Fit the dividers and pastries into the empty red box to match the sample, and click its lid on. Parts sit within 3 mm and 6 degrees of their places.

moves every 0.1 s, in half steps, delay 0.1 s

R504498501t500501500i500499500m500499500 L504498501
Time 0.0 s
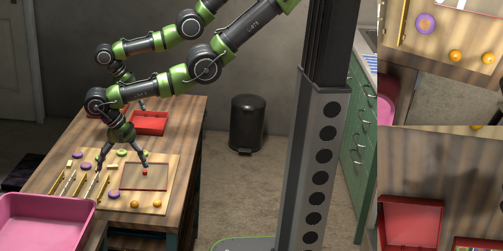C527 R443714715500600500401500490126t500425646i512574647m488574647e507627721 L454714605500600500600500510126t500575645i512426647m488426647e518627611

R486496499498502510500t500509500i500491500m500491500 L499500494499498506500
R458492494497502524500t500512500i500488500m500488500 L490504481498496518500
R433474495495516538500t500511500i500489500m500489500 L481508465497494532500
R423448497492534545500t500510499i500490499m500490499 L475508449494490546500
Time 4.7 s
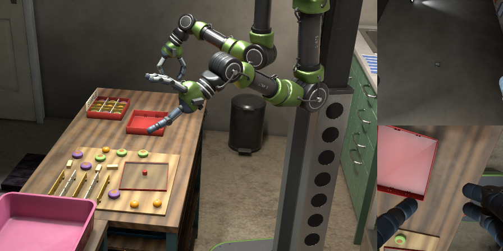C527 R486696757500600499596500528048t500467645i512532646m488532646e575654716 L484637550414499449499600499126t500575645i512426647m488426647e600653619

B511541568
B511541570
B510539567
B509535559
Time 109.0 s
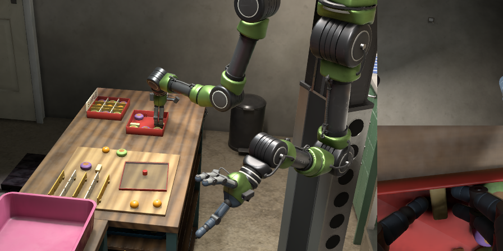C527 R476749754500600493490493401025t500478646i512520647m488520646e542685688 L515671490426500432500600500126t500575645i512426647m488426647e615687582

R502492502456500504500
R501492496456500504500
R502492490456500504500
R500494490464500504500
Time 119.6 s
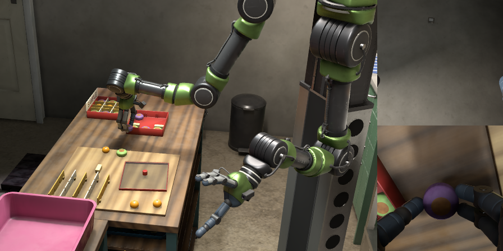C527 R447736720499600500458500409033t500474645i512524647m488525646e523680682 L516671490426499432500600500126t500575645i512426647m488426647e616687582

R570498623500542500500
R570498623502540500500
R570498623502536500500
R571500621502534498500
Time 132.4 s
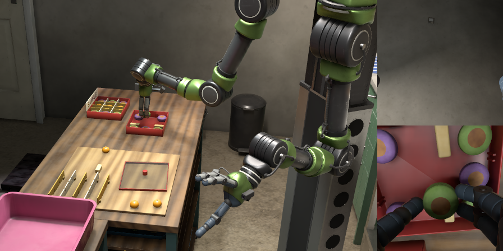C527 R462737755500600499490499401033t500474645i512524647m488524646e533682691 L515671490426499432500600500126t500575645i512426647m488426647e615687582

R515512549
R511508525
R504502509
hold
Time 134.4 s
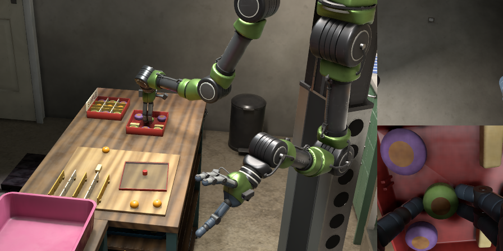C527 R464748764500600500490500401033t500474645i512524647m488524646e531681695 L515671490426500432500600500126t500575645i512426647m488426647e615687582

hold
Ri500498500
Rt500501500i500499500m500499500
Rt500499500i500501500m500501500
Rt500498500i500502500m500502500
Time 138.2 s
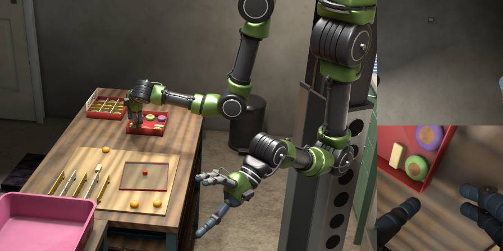C527 R448734722486595527546531417042t500470645i512529647m488529646e549688676 L516671490427500432500600500126t500575645i512426647m488426647e615687582

R449498349481426485500
R449500349481428483500
R449498349483430484500
R447498346486432482500
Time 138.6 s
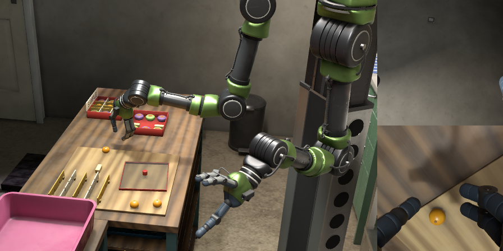C527 R439734696487599511579517442042t500470645i512529647m488529646e547688674 L516671490427500432500600500126t500575645i512426647m488426647e615687582

R449502349489438483500
R448506353491444484500
R455516366493452486500
R461524384494462488500
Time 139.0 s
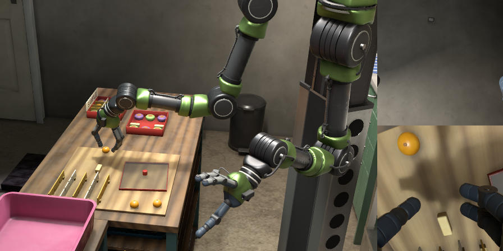C527 R430735670495600502596505473042t500470645i512529647m488529646e537685672 L516671490427500432500600500126t500575645i512426647m488426647e615687582

R474534418496472491500
R483538447497482495500
R492530473498490498500
hold
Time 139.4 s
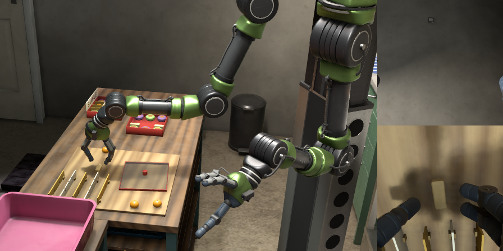C527 R425741656500600500599500489042t500470645i512529647m488529646e528683668 L515671490426500432500600500126t500575645i512426647m488426647e615687582

hold
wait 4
R502500502
hold
hold
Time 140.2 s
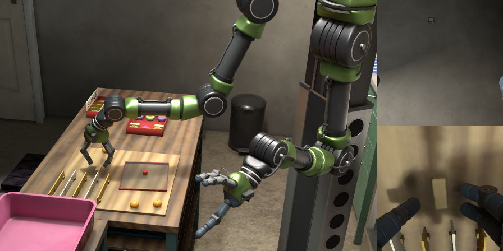C527 R425742656500600500599500490042t500470645i512529647m488529646e527682668 L516671490426500432500600500126t500575645i512426647m488426647e616687582

hold
Rt500504500i500495500m500496500
Ri500494500m500495500
Rt500504500
Rt500504500i500496500m500495500
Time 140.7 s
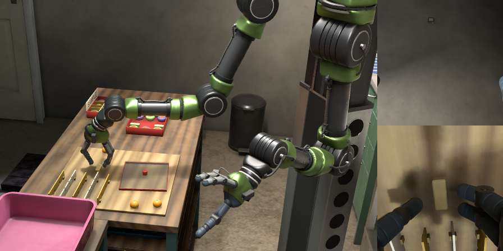C527 R425742656500600500599500490035t500473645i512525647m488526646e527682668 L516671490426500432500600500126t500575645i512426647m488426647e616687582

Rt500508498i500494498m500494499
Rt500502500i500499500m500498500
Rt500507498i500493498m500494498
R502502500t500498501i500502500m500501500
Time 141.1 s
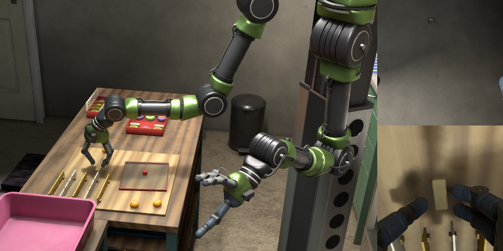C527 R425742656500600500599500490026t500478644i512521646m488521646e527682668 L516671490426500432500600500126t500575645i512426647m488426647e616687582

R502508500m500501501
R502512500i500503501
R502512498
R502512498
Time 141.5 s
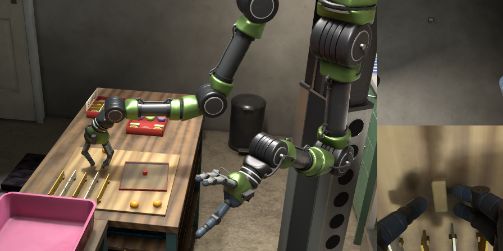C527 R425744656500600500599500490027t500477645i512522646m488522647e527682668 L516671490426500432500600500126t500575645i512426647m488426647e616687582

R502514500
R502514500
R502512500
R502510500
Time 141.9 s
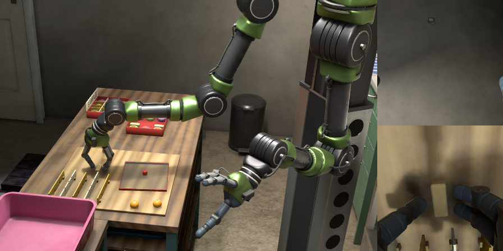C527 R425746656500600500599500490028t500477645i512522646m488522647e527682668 L516671490426500432500600500126t500575645i512426647m488426647e616687582

hold
hold
hold
Rt500503500i500496500m500495500
Rt500504500i500495500m500494500
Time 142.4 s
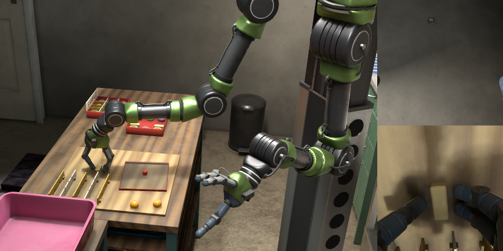C527 R425748656500600500599500490028t500477645i512522646m488522647e527682668 L516671490426500432500600500126t500575645i512426647m488426647e616687582

Rt500504500i500495500m500494500
Rt500504500i500495500m500494500
Rt500504500i500495500m500494500
Rt500504500i500495500m500494500
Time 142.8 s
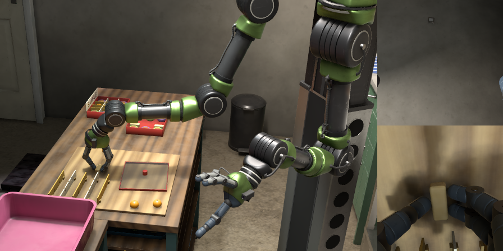C527 R425748656500600500599500490016t500482645i512516647m488515647e527682668 L516671490426500432500600500126t500575645i512426647m488426647e616687582

Rt500499500i500495500m500499499
Rt500503499i500498499m500497498
R502496500
R502474502t500505498m500497499
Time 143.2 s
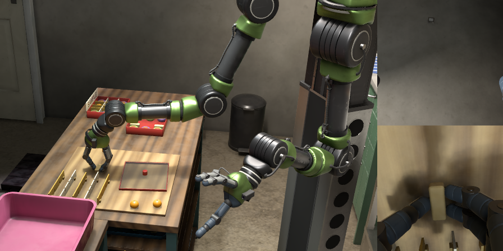C527 R425748656500600500599500490014t500482645i512513647m488513646e527682668 L516671490426500432500600500126t500575645i512426647m488426647e616687582

R506452510500504500500t500504499
R517438543500516500500i500498499
R531442579500530500500
R543458615500544500500
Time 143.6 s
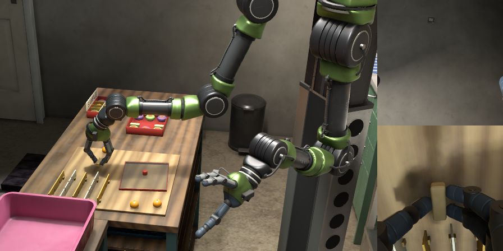C527 R426740660500600500599500485013t500483645i512514646m488513647e529683668 L515671490426500432500600500126t500575645i512426647m488426647e616687582

R553474635500554500500
R557488646500564500500
R556494650500570500500
R556498650500576498500
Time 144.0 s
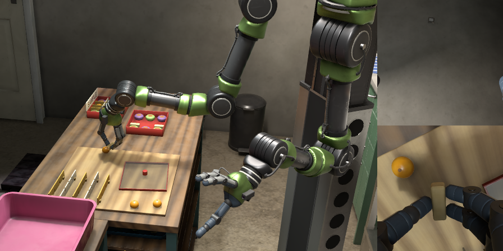C527 R435736682500600499589500454012t500484645i512514646m488513647e536685673 L516671490426499432499600500126t500575645i512426647m488426647e616687582

R558500651502578498500
R558498651502580498500
R558498649502580498500
R558498651502580500500
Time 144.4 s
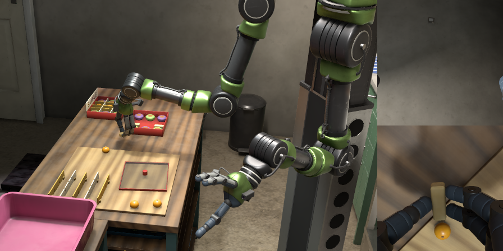C527 R445736708500600499559499419012t500484645i512513646m488512647e540686677 L516671490426500432500600500126t500575645i512426647m488426647e615687582

R558500651502578500500
R556500648502572498500
R555500644502566498500
R550504631502554498500
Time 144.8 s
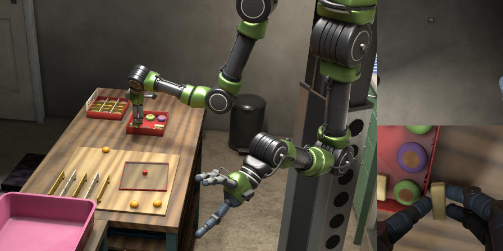C527 R453736730499600499523499403012t500484645i512513646m488512646e538685682 L516671490426500432500600500126t500575645i512426647m488426647e615687582

R543506615502542498500
R535512588502530498500
R526514565502520500500
R518512539502512500500
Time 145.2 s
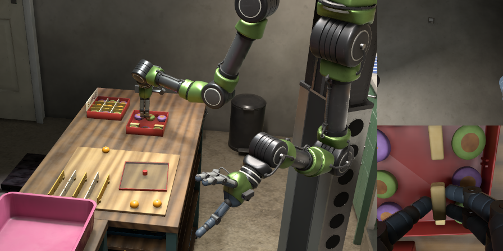C527 R462738751500600500494500400012t500484645i512513646m488512646e535683689 L515671490426499432500600500126t500575645i512426647m488426647e615687582

hold
hold
hold
hold
hold
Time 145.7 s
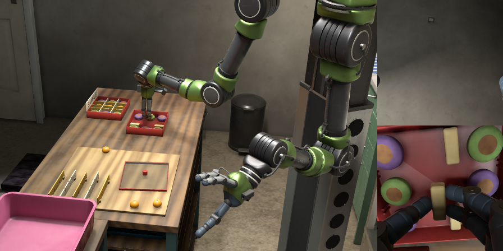C527 R463739755500600500490500400012t500484645i512513646m488512646e534683691 L515671490426500432500600500126t500575645i512426647m488426647e615687582

hold
R503498497
hold
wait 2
R502510498500498500500
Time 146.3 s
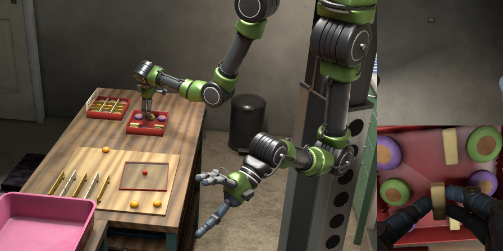C527 R463739755500600500490500400012t500484645i512513646m488512646e535683690 L515671490426500432500600500126t500575645i512426647m488426647e615687582

R502522498500494500500
R502534498
R502538498500494500500
R500536498
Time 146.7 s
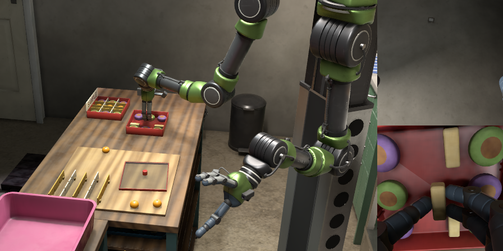C527 R463743755500600500493500400012t500484645i512513646m488512646e535683690 L515671490426500432500600500126t500575645i512426647m488426647e615687582

R500530498
R502520500
R502512500
R502506500
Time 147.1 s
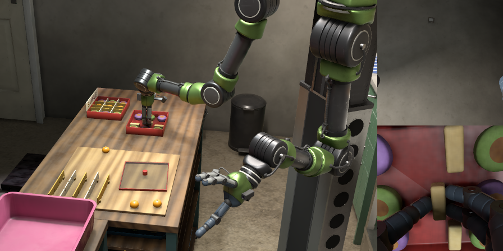C527 R463748755500600500494500400012t500484645i512513646m488512646e534683690 L515671490426500432500600500126t500575645i512426647m488426647e615687582

hold
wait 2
Rt500502500i500499500m500499500
Rt500500501i500499500m500499500
Rt500498500i500502500m500502500
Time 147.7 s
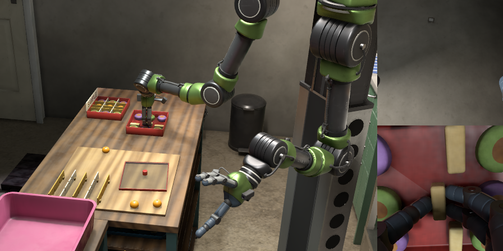C527 R463749755500600500494500400013t500484645i512514646m488513647e534683691 L515671490426500432500600500126t500575645i512426647m488426647e615687582

Rt500497500i500503500m500503500
Rt500496499i500504500m500504500
Ri500504500m500505500
Rt500499500i500503500m500505500
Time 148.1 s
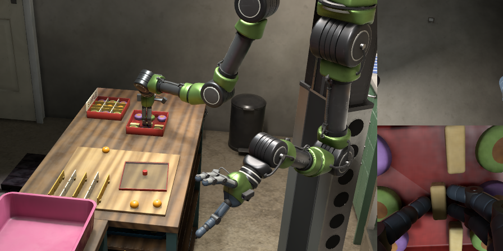C527 R463749755500600500494500400018t500481646i512516646m488515647e534683691 L515671490426500432500600500126t500575645i512426647m488426647e615687582

Ri500502500
R502496500492500500500i500502500
R502496502477500501500
R501494504465500502500t500499500
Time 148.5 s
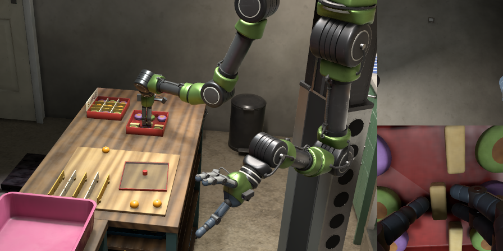C527 R463749755500600499494499400023t500479645i512519646m488520647e534683691 L515671490426500432500600500126t500575645i512426647m488426647e615687582

R501492506458500503500
R501490506456500502500
R502492502456500502500
R501492496456500502500
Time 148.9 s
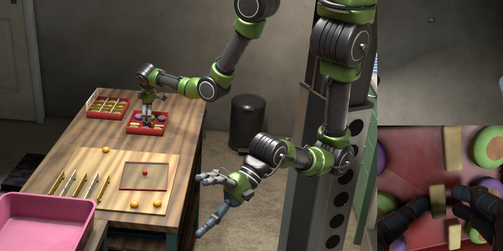C527 R463748755499598480494480402024t500479646i512520646m488520647e530680698 L515671490426499432500600500126t500575645i512426647m488426647e615687582

R502492492456500504500
R502492492462500504500
R501494494
hold
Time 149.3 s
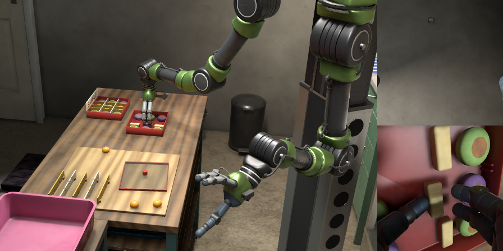C527 R463747754497588454495453412025t500479645i512520646m488520647e526675706 L515671490426500432500600500126t500575645i512426647m488426647e615687582

hold
hold
R505498497
R505498495
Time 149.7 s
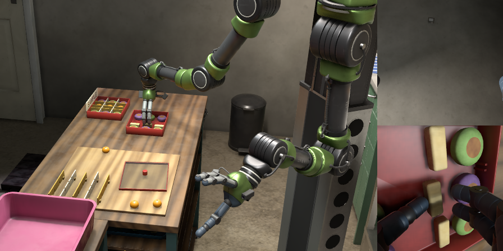C527 R463747753497586450495450414025t500479645i512520646m488520647e525675707 L515671490426500432500600500126t500575645i512426647m488426647e615687582

R506498493
R502498490
R503498488
R502498490
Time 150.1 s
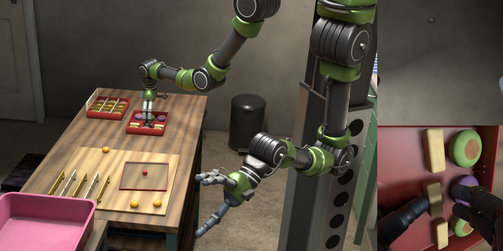C527 R463747752497587450495450414025t500479645i512520646m488520647e526675706 L515671491426499432500600500126t500575645i512426647m488426647e615687582

hold
R501498496
hold
hold
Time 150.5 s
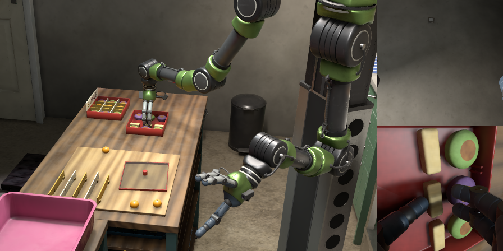C527 R463747751497587450495450414025t500479645i512520646m488520647e527676706 L515671490426500432500600500126t500575645i512426647m488426647e615687582

hold
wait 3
R503474503t500496500i500504500m500504500
R505452497500502500500t500494500i500506500m500506500
R509442463504514501500
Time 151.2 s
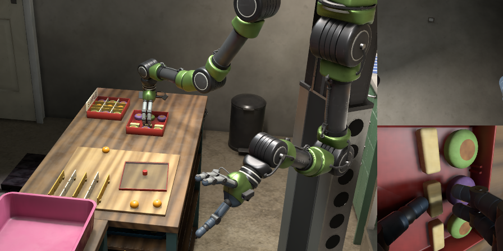C527 R463746751497586450495450414026t500478646i512521646m488521647e527676706 L515671490426500432500600500126t500575645i512426647m488426647e615687582

R515448417506528501500
R517464375512544503500
R514476349515556506500i500501500
R507486337517566508500
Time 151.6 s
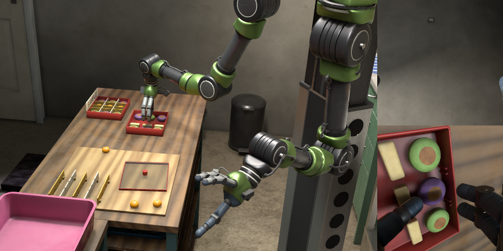C527 R464738741489588454484453413036t500473646i512526647m488526647e534682696 L515671491427499432500600500126t500575645i512426647m488426647e615687582

R499490336516572512500
R488492337513576515500
R477490341508578518500
R470490343499578520500
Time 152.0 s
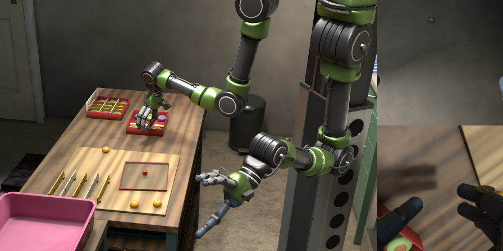C527 R463736713469591472452460422037t500473646i512526647m488526647e549688679 L516671490427500432500600500126t500575645i512426647m488426647e615687582

R466490342491578521500
R466492342479580518500
R473496342471580512500
R483498342462582506500
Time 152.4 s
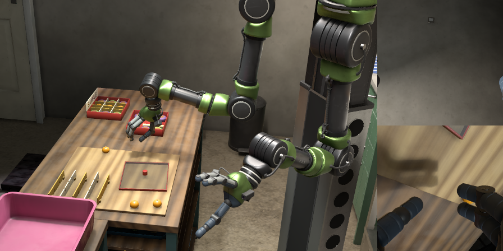C527 R456734687450586490427452452037t500473646i512526647m488526647e556689674 L516671490427500432500600500126t500575645i512426647m488426647e615687582

R496500341458584496500
R510504342454584487500
R523506345454584477500
R539508347454580467500
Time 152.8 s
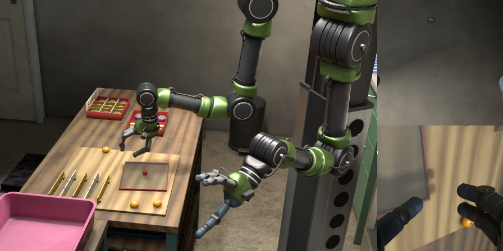C527 R453734660446584498416446503037t500473646i512526647m488526647e554688672 L516671490427500432500600500126t500575645i512426647m488426647e615687582

R551506350458576460500
R565504353465570455500
R574502359472564452500
R587504370483554451500
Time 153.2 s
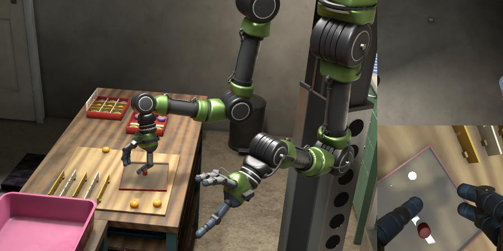C527 R461735635463593499421469552037t500473646i512526647m488526647e550688670 L516671490427500432500600500126t500575645i512426647m488426647e615687582

R597506383493542449500
R590510395498532456500
R573514404500526465500
R549522423501522478500
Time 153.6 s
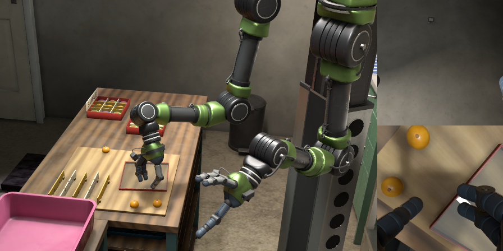C527 R476736614490599500433493574037t500473646i512526647m488526647e547687666 L516671490427500432500600500126t500575645i512426647m488426647e615687582

R530526443499516487500
R518522467499510494500
hold
R503502497498502500500
